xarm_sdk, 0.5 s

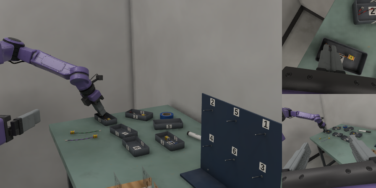R 507 -88 281, -15 99 -7, 99 15 3, 94. L 311 633 36, 21 43 -88, 90 -43 0, 5. Camera 1020 -601 510, -37 89 -27, 93 37 -3
right.set_servo_cartesian([506.7, -88.4, 281.3, 159.9, -85.7, 118.8])
right.set_gripper_position(850)
left.set_servo_cartesian([311.2, 633.2, 35.6, -179.8, -28.6, 64.2])
left.set_gripper_position(43)

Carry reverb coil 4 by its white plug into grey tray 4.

right.set_servo_cartesian([506.5, -88.3, 281.4, 159.5, -85.7, 119.2])
left.set_servo_cartesian([312.5, 633.7, 23.3, -180.0, -28.6, 64.1])
left.set_gripper_position(0)
